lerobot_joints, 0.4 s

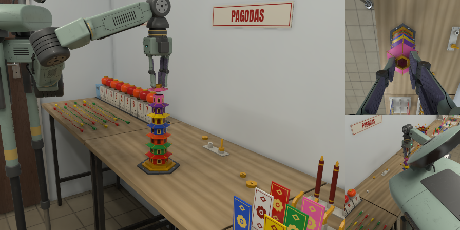R joints 76 115 -71 89 -64 108 -99, 660 -211 319, 0 0 -100, 87 50 0, 25. Torso joints 618. Base. Camera 629 -1314 507, 7 96 -27, 100 -7 1
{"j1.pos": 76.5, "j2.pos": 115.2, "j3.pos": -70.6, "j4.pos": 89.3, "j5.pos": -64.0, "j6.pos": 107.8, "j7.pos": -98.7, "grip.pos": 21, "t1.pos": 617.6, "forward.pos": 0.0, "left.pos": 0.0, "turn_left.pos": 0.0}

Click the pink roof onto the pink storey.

{"j1.pos": 76.4, "j2.pos": 114.8, "j3.pos": -71.0, "j4.pos": 89.4, "j5.pos": -64.1, "j6.pos": 107.5, "j7.pos": -98.2, "grip.pos": 0, "t1.pos": 617.6, "forward.pos": 0.1, "left.pos": 0.0, "turn_left.pos": 0.0}
